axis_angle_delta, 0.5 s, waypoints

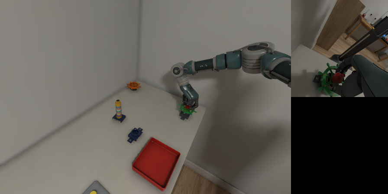R 241 -594 81, 0 0 -100, -78 63 0, 25, tips 16 30 123, 23 69 124, 6 70 124, -10 40 64, -21 39 57. Base. Camera 490 15 567, 1 -80 -60, -100 -6 7

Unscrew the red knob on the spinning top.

position: 0.0 0.1 0.0; rotation: 0.43 0.82 0.37 0.1; gripper: 0.8; thumb: -0.1 -0.5 0.2; index: 0.1 -0.3 0.2; middle: 0.0 -0.5 0.2; ring: 0.0 0.0 0.3; little: 0.0 0.0 0.3
base: 0.0 0.0 0.0
